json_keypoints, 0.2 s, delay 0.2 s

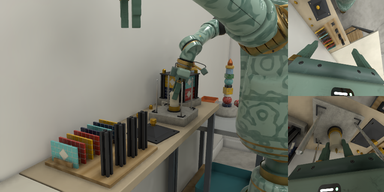R 427 -30 101, 23 15 -96, -55 83 0, 36. L 360 360 388, 0 0 -100, -78 62 0, 110. Base. Camera -83 943 379, 55 -80 -25, -83 -56 0
{"right": {"points": [399.2, -47.9, 216.7, 442.8, -53.1, 101.5, 411.8, -6.3, 101.3]}, "left": {"points": [360.6, 360.0, 507.9, 309.1, 400.3, 388.1, 410.9, 319.4, 387.7]}, "base": [0.0, 0.0, 0.000]}

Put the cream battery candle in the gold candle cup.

{"right": {"points": [399.0, -48.4, 207.4, 432.9, -39.0, 92.2, 421.2, -21.3, 92.1]}, "left": {"points": [360.6, 360.1, 507.8, 309.2, 400.4, 388.0, 410.9, 319.5, 387.7]}, "base": [0.2, -0.1, 0.000]}
